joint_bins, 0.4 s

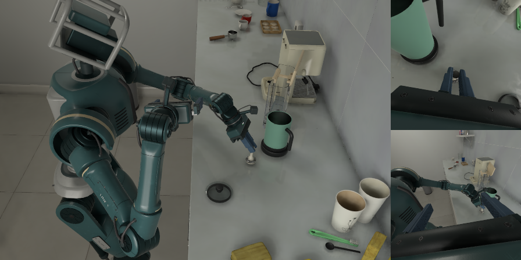R joints 54 47 8 123 -59 89 -13, 323 -181 414, 19 93 -31, 97 -15 17, 110. L joints 57 19 -57 94 -145 81 38, 580 29 77, 57 -21 -80, -34 -94 0, 14. Torso joints 426. Base. Camera 375 -1028 986, -1 79 -62, 100 1 1

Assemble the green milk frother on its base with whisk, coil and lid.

128 128 128 128 128 128 128 255 156 124 141 125 148 155 125 0 128 128 128 128
